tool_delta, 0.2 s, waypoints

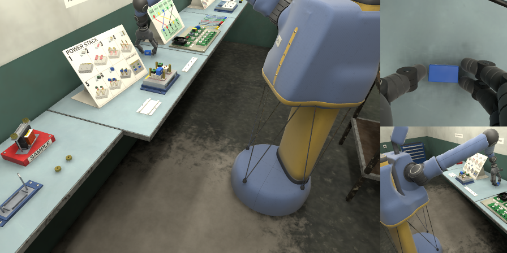R -266 732 1692, 4 95 32, 100 -2 -5, 49, tips 0 -37 177, 15 34 178, -15 35 178. Base. Camera 1579, 2 63 77, 100 -3 0

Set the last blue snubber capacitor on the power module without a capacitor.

R500500500500500500490t500505500i500494500m500495500 B500500500
